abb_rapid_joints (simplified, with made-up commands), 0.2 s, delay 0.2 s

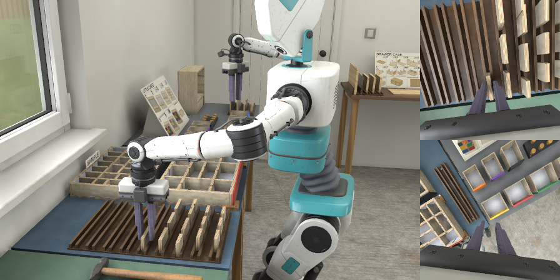R joints 120 72 -101 106 -76 104 62, 400 -379 239, 0 0 -100, -45 -89 0, 30. L joints 78 86 -91 95 -92 77 -69, 381 523 35, 0 0 -100, -98 -20 0, 20. Torso joints 331. Base. Camera -151 1438 666, 33 -89 -32, -94 -35 0
T_ROB_R: MoveAbsJ [119.6,72.0,-101.3,106.3,-76.3,103.7,61.9], v10, fine, tool0;
T_ROB_R: g_MoveTo 30.4;
T_ROB_L: MoveAbsJ [78.1,86.4,-91.2,95.3,-92.1,77.1,-69.2], v10, fine, tool0;
T_ROB_L: g_MoveTo 19.5;
Set_torso [331.0];
Set_base [0.0,0.0,0.0];

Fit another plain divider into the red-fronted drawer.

T_ROB_L: MoveAbsJ [78.6,86.5,-90.6,95.5,-92.0,78.0,-69.1], v20, fine, tool0;
T_ROB_L: g_MoveTo 0.0;
